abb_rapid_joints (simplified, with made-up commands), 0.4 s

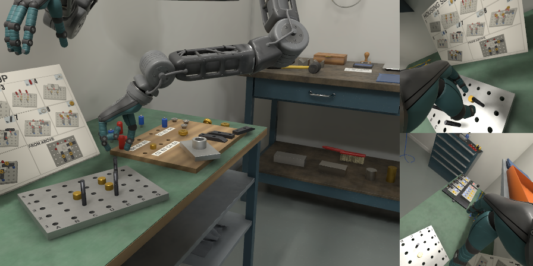R joints 47 7 -38 89 12 -93 37, 634 -47 370, 0 0 -100, 100 0 0, 96, tips 15 -12 123, 21 106 124, 4 106 125, -13 107 122. L joints 31 25 -57 87 53 -51 -23, 494 20 111, 0 0 -100, -42 91 0, 18, tips 15 -24 124, 15 -71 125, 7 -43 73, -10 -41 66. Torso joints 552. Base. Camera 1303 565 471, -88 -35 -32, -38 93 1
T_ROB_R: MoveAbsJ [47.3,7.2,-37.6,89.0,12.0,-92.9,37.1], v10, fine, tool0;
T_ROB_R: g_MoveTo 96.0;
T_ROB_R: Set_thumb [14.9,-12.0,123.1];
T_ROB_R: Set_index [21.1,105.7,124.2];
T_ROB_R: Set_middle [4.0,106.3,125.3];
T_ROB_R: Set_ring [-12.5,106.7,121.6];
T_ROB_L: MoveAbsJ [31.0,25.2,-56.8,86.8,52.6,-51.4,-23.2], v10, fine, tool0;
T_ROB_L: g_MoveTo 18.2;
T_ROB_L: Set_thumb [15.0,-23.6,123.8];
T_ROB_L: Set_index [15.2,-70.7,125.4];
T_ROB_L: Set_middle [6.5,-43.0,73.3];
T_ROB_L: Set_ring [-9.9,-40.5,65.8];
Set_torso [552.4];
Set_base [0.0,0.0,0.0];

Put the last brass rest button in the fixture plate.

T_ROB_L: MoveAbsJ [15.2,28.8,-55.3,110.0,21.9,-58.0,11.3], v300, fine, tool0;
T_ROB_L: g_MoveTo 18.9;
T_ROB_L: Set_thumb [15.1,-23.3,123.9];
T_ROB_L: Set_index [14.6,-71.1,125.4];
T_ROB_L: Set_middle [6.5,-44.0,74.2];
T_ROB_L: Set_ring [-9.9,-40.3,65.5];
